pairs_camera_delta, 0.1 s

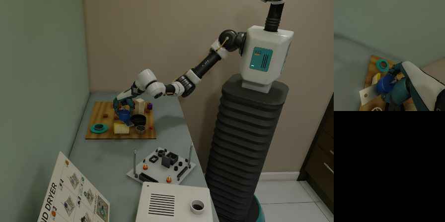R -210 11 1263, -8 88 48, -96 -20 20, 45, tips 15 16 124, 24 75 125, 6 76 125, -10 42 56, -22 41 51. Base. Camera 761, 8 -87 -48

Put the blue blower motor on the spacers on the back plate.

position x=+32 y=+29 z=-43 rotation rx=+0.4 ry=-4.3 rz=-2.5 grip=-15 thumb thumb_x=+4 thumb_y=+43 thumb_z=-15 index index_x=-2 index_y=-22 index_z=-5 middle middle_x=+0 middle_y=-21 middle_z=-7 ring ring_x=-1 ring_y=+0 ring_z=+1 little little_x=+1 little_y=-1 little_z=+1 | base forward=+0 left=+0 turn_left=+0.0
